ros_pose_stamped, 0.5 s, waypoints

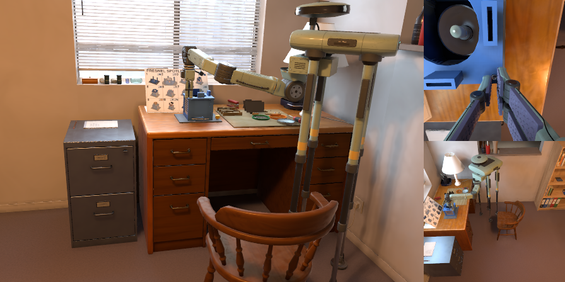R 812 36 164, 0 0 -100, -64 76 0, 8. Base. Camera -252 1900 576, 41 -86 -31, -89 -45 5
pose: {position: {x: 0.8121, y: 0.0363, z: 0.1645}, orientation: {x: 0.343, y: -0.939, z: -0.002, w: 0.000}}
gripper: {position: 0.0076}
base: {forward: 0.0000, left: 0.0000, turn_left: 0.000}

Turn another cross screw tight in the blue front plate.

pose: {position: {x: 0.8126, y: 0.0291, z: 0.1654}, orientation: {x: -0.181, y: -0.983, z: -0.001, w: -0.001}}
gripper: {position: 0.0000}
